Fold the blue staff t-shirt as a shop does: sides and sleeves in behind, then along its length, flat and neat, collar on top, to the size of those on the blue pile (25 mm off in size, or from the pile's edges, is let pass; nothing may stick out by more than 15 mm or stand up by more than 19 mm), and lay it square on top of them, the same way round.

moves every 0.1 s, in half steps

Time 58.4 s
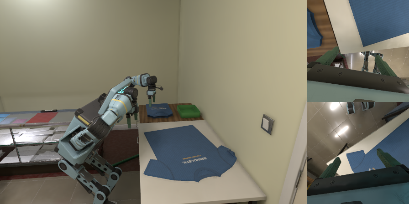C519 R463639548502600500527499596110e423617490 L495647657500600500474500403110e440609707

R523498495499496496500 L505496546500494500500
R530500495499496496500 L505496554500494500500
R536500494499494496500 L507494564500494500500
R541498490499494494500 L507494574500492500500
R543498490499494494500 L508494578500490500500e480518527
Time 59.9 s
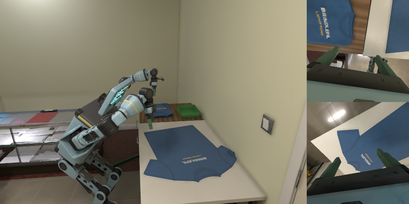C519 R496637540516599499510499599110e433620501 L500642718500600500496500400110e427613717

R545498489499494494500 L509496580500490500500e510494491
R545498489498494492500 L509494580500492500500e518496490
R545498491498494492500 L509494580502492500500
R541498490499494494500 L507496574502492500500
R535498492499494496500 L507496566500492500500
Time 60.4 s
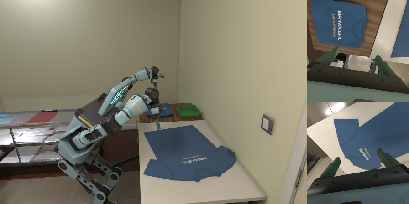C519 R507637538521598499505500600110e436621507 L502640737500600500504500400110e433613716

R531498493501496496500 L507496556500494500500
R528498496499496496500 L505496546500496500500
R521498495499498496500 L504498536502496500500
R514498497499498496500 L503500528502496500500
R508500498 L502500518
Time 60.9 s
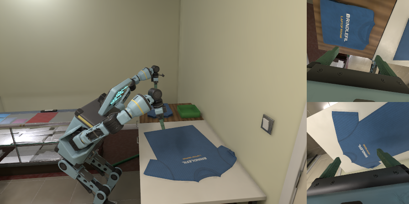C519 R513637536524597499502500600110e438621511 L503639749500600500509500400110e442616713

R504500499
L500500502500500500500
L500500500
hold
B501499502
B503496505
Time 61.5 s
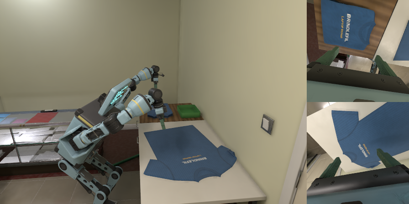C519 R514637537524597499502500600110e439621512 L502639750500600500509500400110e443617713

B505491511
B508486517
B511482522
L501498498 B513478527
B516474532
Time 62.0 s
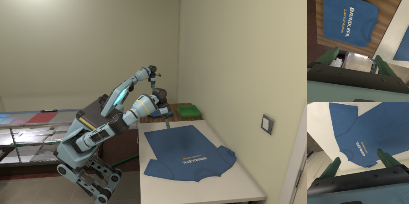C519 R521637538524597501494500600110e447621508 L493640750500600500517500401110e438617709

B518471536
B520469539
B521467542
B522465544
B523464546
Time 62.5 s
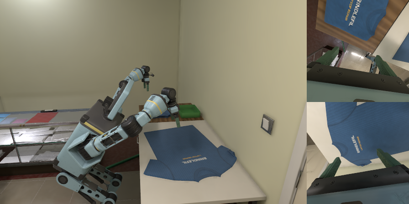C519 R536636543524597505478500598110e466621502 L476639748500600500532500405110e428617699

B524463547
B524463547
B523464546
B522465544
B522466543
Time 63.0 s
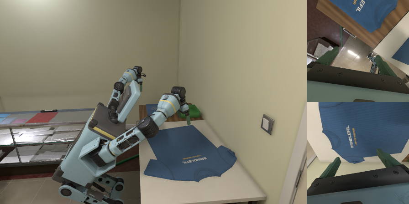C519 R551637551522597509462500592110e490621498 L456639742500600500548500412110e417617686

B520468541
B519470538
B517473533
B514477529
B512481525
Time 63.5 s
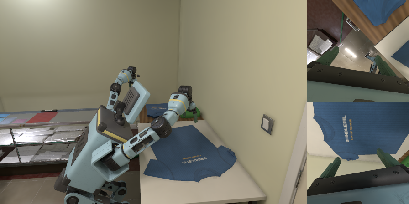C519 R561637558521597512451500587110e508621499 L444639737500600500558500418110e411617675

B510484520
B507488514
B504493508
hold
hold
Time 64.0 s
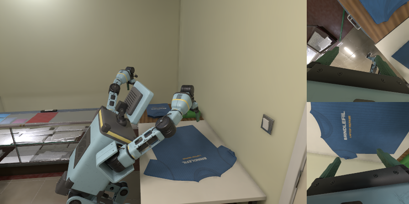C519 R565637561521597513447500585110e515621499 L439639734500600500561500421110e410617671

hold
hold
L501500498
R499504496500504500500 L505502495500504500500
R496508493500508502497 L508506490500508500497
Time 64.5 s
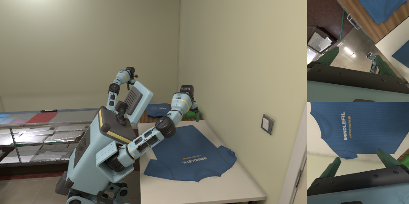C519 R564637561521597512448500585110e515621499 L440640734500600500561500420110e409616671

R496512484500510502500 L512510481500512500500
R495514481500514502497 L516512474500516500497
R493518477500518502500 L521514468500520500500
R492520475501522504497 L524518463500522500496
R493524469503526503500 L529522458500526500500
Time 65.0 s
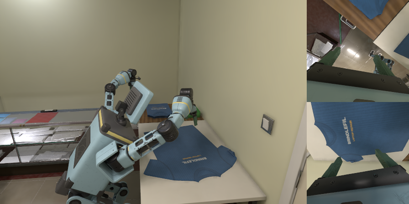C519 R563642555520597510464498593101e517623491 L445644725500600500545500411101e400616670

R492528465503528503496 L532526453500530500496
R489530462501530506500 L536526451500532500500
R489530462501530506496 L535526449500532500496
R489528463501530506500 L535526449500532500500e485504499
R489528463501530506496 L535528449500532500497e490502500
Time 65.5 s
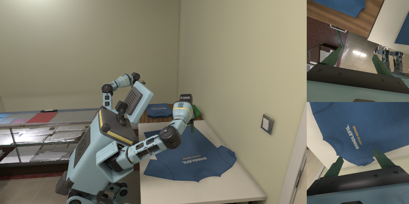C519 R560649545518598506491496600089e520627479 L455651712499600501517501401090e394618670

R489528463501530504500 L536526451500532498500e494504501
R489530463501530504497 L536526451500532498496
R489530463501530506500 L536528451500532500500
R489528463503530505496 L536526451500532500496
R489528462503530503500 L536528451498532500500
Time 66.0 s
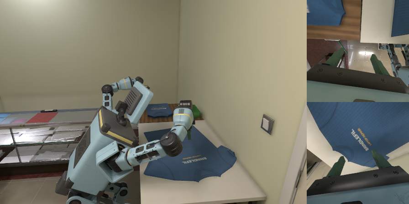C519 R557657535516599503520494598082e520631468 L465659699500600501486501401082e394619671

R489528463501530504496 L536528451498532500496
R489530463501530506500 L536528451500532500500
R489530463501530506496 L535528449500532500497
R489528463501530504500e491506463 L535526449500532500500
R489528463501530504497 L536526451500532500496
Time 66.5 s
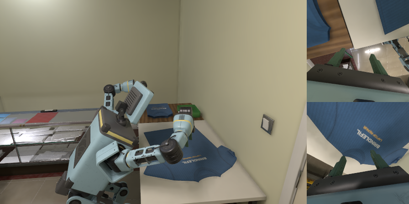C519 R555664526513599501544494590074e519634458 L474666686500600501460500408075e399619672

R487528464501530506500 L536528451500532500500
R489530463501530506496 L536528451498532499496
R489528463501530504500 L536526451498532499500
R489528463501530504496 L535526449500532500497
R489528463501530504500 L535528449500532500500
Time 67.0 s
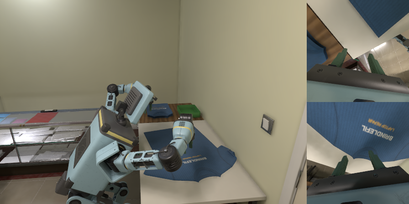C519 R551673515508600499570495572063e517638449 L484674672499600500433500426064e407618672

R489530463503530505496 L537528448500532500496
R487530464503530505500 L536528451500532500500
R487528464501530504497 L536528451500532500496
R490528465501530504500 L536526451500532498500
R490528467501530504497 L536526451500532498497
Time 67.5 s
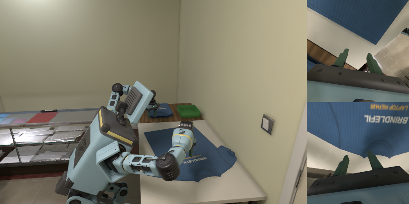C519 R548681506504600499587497549053e514643440 L494681658500600501414500450053e418616670

R490526467501526504500 L532524453500530500500
R491522471501524504500 L528522461498524500500
R493518477501520504500e487504480 L521518468498520500500
R493514481501516504497 L519514475500518498497
R495510487500512502500 L514510480500514498500
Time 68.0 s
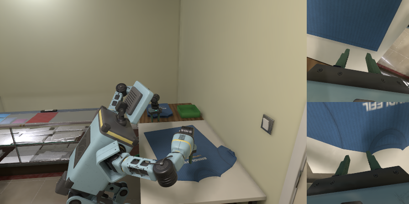C519 R546686499500600500595500531050e511645433 L501686649500600500405500469050e427615667

R498510490500508502500 L511508485500510500500
R499504494500504500500 L506504492
hold
L500500500
hold
R500502500 L500502500
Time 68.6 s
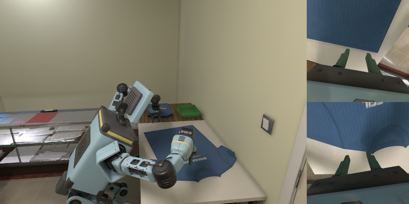C519 R546687498500600500596500528050e510646432 L502687648500600500404500472050e429615667

R500508500 L500508500
R500516500 L498516500
R502528500 L498528500
R502536500 L498538500
R500546498 L498548500e509510504
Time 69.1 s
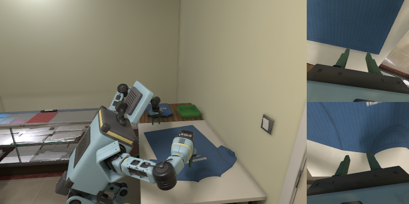C519 R546691498500600499596500529050e510649431 L502691647500600500404500472050e430617668

R500552498 L498552500e511510504
R500554498502500501500 L498556500e512514505
R500554498 L499556502e512516507
R500548498 L498550500e514514505
R501540498 L498540500500500498500
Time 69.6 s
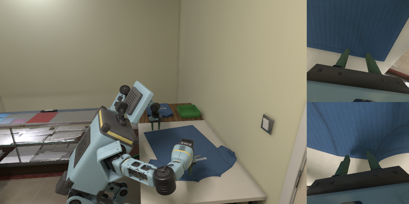C519 R546706497500600500596500528050e510654430 L501707648500600500404500472050e434621669

R500530498 L498532500
R500520500 L500522500
R500510500
hold
hold
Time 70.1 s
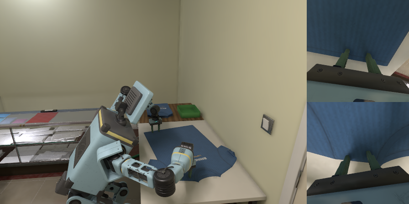C519 R546710497500600501596500528050e510656429 L501712648500600500404500472050e435622670

hold
R500506500 L502506500
L502510500
hold
hold
R500506500498500500495 L500508500500500500495
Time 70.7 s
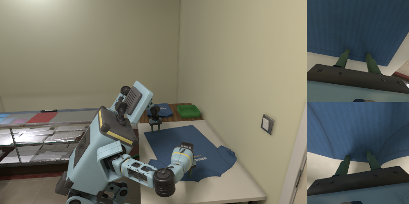C519 R546710497500600501596499528050e510656429 L501712648500600500404500472049e435623670

L500506500
hold
R500506500500500502500
R500506500500500502495 L500506500500500500495
hold
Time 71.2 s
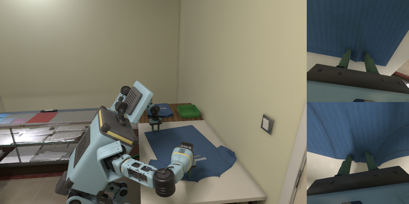C519 R546711497500600501596499528041e510656429 L501712648500600500404500472040e435622669

hold
hold
R500506500499500502494 L500506502500500500495
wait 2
R500506500500500500500
R500506500500500500496 L500506502500500500495
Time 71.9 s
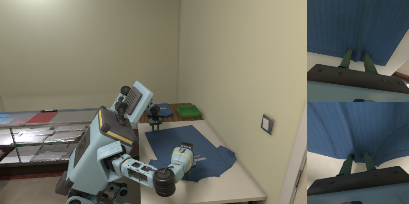C519 R547710497500600501596499528035e510656429 L501712648500600500404500472036e435623669

hold
hold
hold
R500506500499500502494 L500506500500500500494
hold
hold
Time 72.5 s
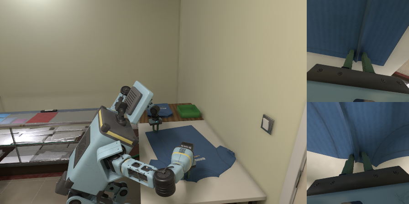C519 R547710497500600500596500528025e510656430 L501712648500600500404501472025e435623670

hold
R498506500500500500495 L500506502500498500495
hold
hold
R500506500
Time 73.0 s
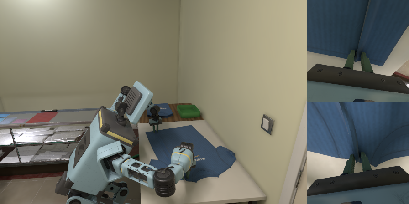C519 R546710497501600501596499528020e510656429 L501712648501600500404501472020e435623670

R500506500499500502495 L500506500500500500495
hold
hold
hold
R500506500500500500492 L500506500500500502492
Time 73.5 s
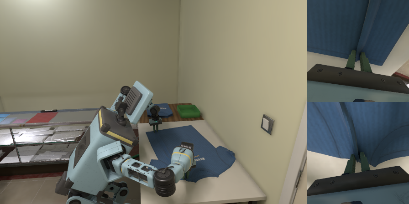C519 R547710497500600500596500528009e510656430 L501712648501600500404501472009e435622670

R500506500500500500492 L500506500499500502492
hold
L500506502500500500500
hold
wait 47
R501498498 L500498502
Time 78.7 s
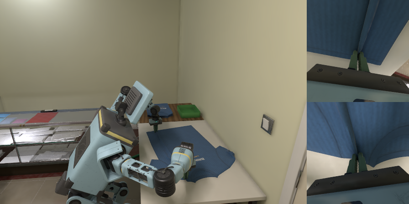C519 R547710497501600501596499528007e510656429 L501712648500600500404500472006e435623670

R504490499500498500500 L503490503501500498500
R508478500500498498495 L507480504501500496495
R512468499499498496500 L508470506501500496500
R516462500501500494500e499478504 L512462509503500493500
R521458501502500491500 L519456510502500491500
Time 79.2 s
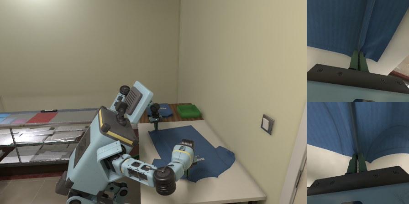C519 R548705497502600500596498529006e510653430 L502707649503600501404503472004e433621669

R530452503502500491500 L527452510502500491500
R537448508504500489500 L533450511504500491500
R544448510504500489500 L540448513504500489500
R546448512504500489500 L544448514504500489500e505496495
R547450516504500489500 L546448514504500489500e508506500
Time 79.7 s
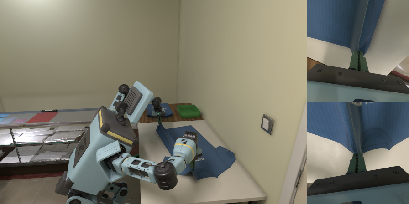C519 R559691499512599504595487529004e511648433 L512692652513599504405514472004e432618668

R549450517503500487500 L548450513504500489500
R551450515501500487500 L548448513503500487500
R549450515503500487500 L548448513503500487500e515498492
R546448514503500487500 L546448514504500489500e516506498
R546448514503500487500 L544450514504498489500e517502494
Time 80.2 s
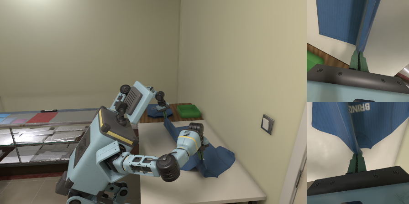C519 R572677504523597507593476528003e515643440 L525678656523597507407524473004e437619666

R544448514504500489500 L544448514503498487500
R544450512504500489500 L544448512504500489500e518500490
R546448512504500489500 L544448512504500489500e523506493
R548448513503500487500 L544450514504500489500
R547450516503500487500 L546448514503500487500
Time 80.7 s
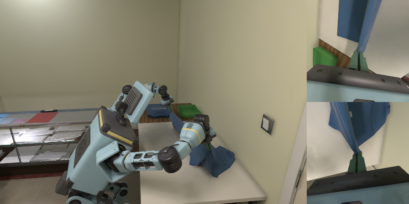C519 R584663507532594510590466527003e517638449 L537664660533594509410534473004e443619663

R544452514502500489500 L546448512503500487500e528506487
R542454513502500489500e504476536 L540454511504500489500e528508489
R538460512502500489500e503478530 L536462512504500491500e523502486
R531466509502500491500 L531466509502500491500e521498485
R526472506503500493500 L524474507503498493500e520504489
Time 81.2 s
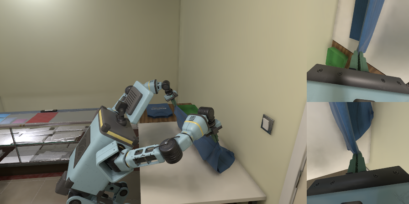C519 R594651511540591512587458527003e519633458 L548652663541590512413543475004e450619659

R520478506 L520480506503500495500e515506492
R514484505501500496500 L514484505501500496500e512506497
L507492503
R502498500
hold
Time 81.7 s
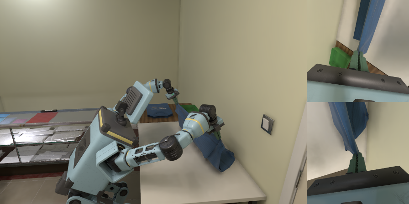C519 R597648512543590513586456526003e519631461 L551649663543589512414545475004e452620658

hold
hold
hold
hold
hold
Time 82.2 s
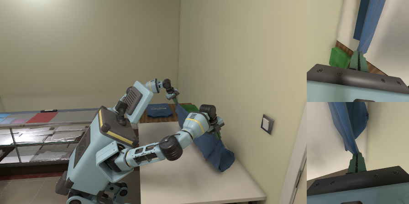C519 R597648512542590513586456526003e519631461 L551649663543589512414545475004e452620658

hold
hold
hold
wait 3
R491502496 L491502498
R482506494500502500500 L483504496
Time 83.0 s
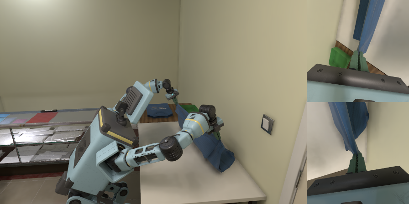C519 R597648511542590513586456526003e519631461 L550650663543589512414545475004e452620659

R471508490 L474508494500500502500
R465512490 L467512491
R458516485500500502500 L456518490500500502500
R449522483499502504500 L450522487500500502500
R443526483499502504500 L445528486499500504500
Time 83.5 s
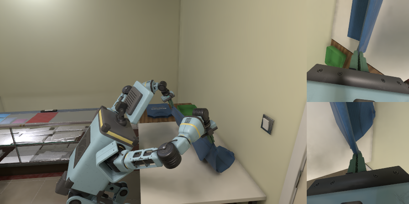C519 R587652508542590512586457525003e516634450 L540654661542590513414544475004e442620665

R443534483499500504500 L443534485499500504500
R443540483499500506500 L443540485499498504500
R444544482499500506500e488534458 L445544486499498504500
R447548484499500504500e486532460 L445548486499500506500
R447552484499500504500 L447550486
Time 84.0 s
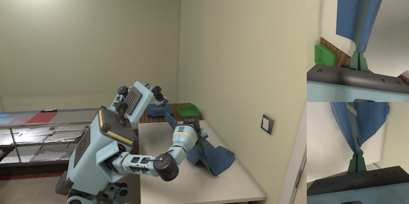C519 R570665503538592511588460525003e512641437 L524666656538592512412540474004e431624672

R447552486499500504500 L448552488499500504500
R447554486499500504500 L450554487499500504500
R449556485499500504500 L450554487499500504500
R449556485499500504500 L450554487499500504500
R449554485497500505500 L449552485499500504500
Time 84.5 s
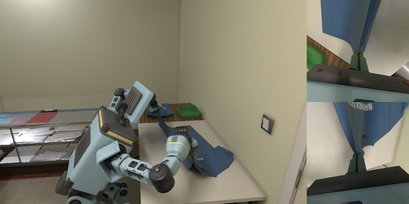C519 R556679499535593510590464526003e506648427 L510681652535593511411536474004e422630677

R449550485497500505500 L450552487499500504500
R449550483499500506500 L450550487499500504500
R449550483499500506500 L450550487499500506500e475534516
R449552485497500507500 L450550487499500506500
R449550485497500507500 L450552487497498507500
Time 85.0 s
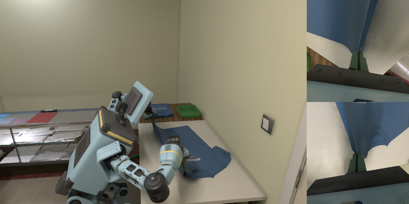C519 R543693495530595508591469526003e501654420 L496695648530595509409532473004e414638682

R449548485499500506500 L450550487497498507500
R449546485499500506500 L450546487499500506500
R452542487497500507500e477508483 L454542488499500506500
R458536487497500507500 L458536489497500507500
R464528488497500507500 L463530490497500507500
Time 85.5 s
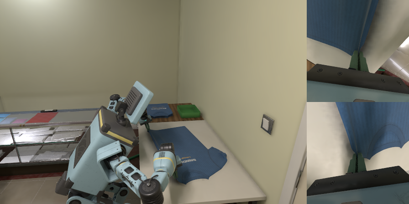C519 R530704492525597507593474527003e495658415 L484706644525597507407526473004e408646684

R469522491497500507500 L470522493499500506500
R476516493 L476516495
R484512493499500504500 L483512496499500504500
R491506496
L498502499
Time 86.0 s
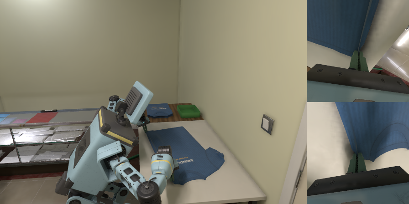C519 R525708490522597506594477527003e492660413 L479709643522597507407523472004e405649684

R500500500
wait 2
R500500500500498500500 L500500498
R500500500500498500513 L501502496500500502512
R498500500499500502500 L499500496499500502500
R496498499499500504517 L495498497499500504515
